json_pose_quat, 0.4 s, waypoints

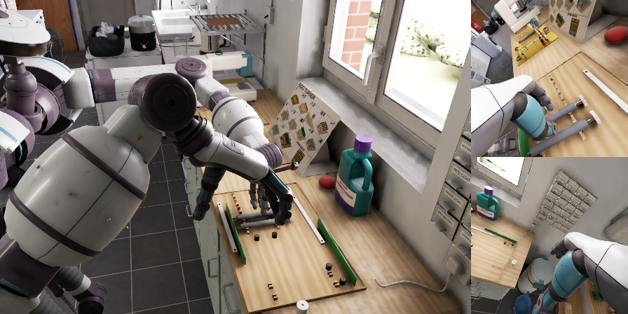R 621 -424 479, 0 0 -100, 100 0 0, 119, tips 21 -14 152, 30 130 154, 6 130 155. L 732 105 64, 4 -20 -98, 20 -96 21, 29, tips 22 -33 154, 30 -82 155, 6 -83 155. Base. Camera 587 -962 922, 4 85 -52, 100 -4 1
{"right": {"position": [0.621, -0.424, 0.479], "rotation": [0.002, -0.707, -0.707, -0.001], "gripper": 0.119, "thumb": [0.021, -0.014, 0.152], "index": [0.030, 0.130, 0.154], "middle": [0.006, 0.130, 0.155]}, "left": {"position": [0.732, 0.105, 0.064], "rotation": [0.104, 0.989, 0.103, 0.011], "gripper": 0.029, "thumb": [0.022, -0.033, 0.154], "index": [0.030, -0.082, 0.155], "middle": [0.006, -0.083, 0.155]}, "base": [0.000, 0.000, 0.000]}

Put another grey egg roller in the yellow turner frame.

{"right": {"position": [0.621, -0.423, 0.479], "thumb": [0.021, -0.013, 0.152]}, "left": {"position": [0.732, 0.108, 0.038], "rotation": [0.106, 0.989, 0.103, 0.016], "index": [0.030, -0.083, 0.155], "middle": [0.006, -0.083, 0.154]}}
